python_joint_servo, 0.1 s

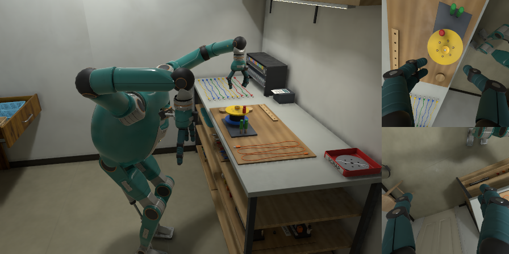R joints 52 133 -25 100 -51 90 96, 367 -485 296, 0 0 -100, 0 100 0, 126, tips 0 -75 146, 12 74 147, -12 74 147. L joints 109 84 -58 99 -75 107 -100, 489 308 259, 0 0 -100, -82 -57 0, 70, tips 0 44 146, 12 -43 147, -12 -43 147. Torso joints 399. Base. Camera 569 -1283 785, -20 87 -45, 98 21 -2
right.servo_j([0.913, 2.327, -0.436, 1.746, -0.888, 1.577, 1.672])
right.gripper.move(0.126)
right.move_thumb(0.000, -0.075, 0.146)
right.move_index(0.012, 0.074, 0.147)
right.move_middle(-0.012, 0.074, 0.147)
left.servo_j([1.911, 1.458, -1.017, 1.733, -1.302, 1.867, -1.754])
left.gripper.move(0.070)
left.move_thumb(0.000, 0.044, 0.146)
left.move_index(0.012, -0.043, 0.147)
left.move_middle(-0.012, -0.043, 0.147)
torso.move(0.399)
base.move(0.000, 0.000, 0.000)

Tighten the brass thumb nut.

finish()
